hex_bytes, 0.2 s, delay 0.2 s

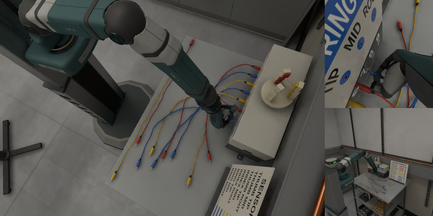R 164 909 248, 70 65 30, -35 68 -64, 1, tips 18 33 107, 18 54 109, 7 45 62. Base. Camera 945, -13 94 31, 99 13 0

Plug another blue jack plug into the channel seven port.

7FC7FE8057FF823804FFF80E8247E680C7DD7E6800800800800800800
